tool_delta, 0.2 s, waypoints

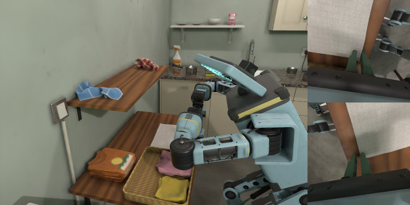R 278 667 1267, -1 100 1, -96 -1 27, 12. L 204 668 990, -1 100 0, 97 1 -26, 12. Base. Camera 1491, 0 37 93, 100 1 0

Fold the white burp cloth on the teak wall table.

R500498490502500500500 L500502490498500500500 B500500500
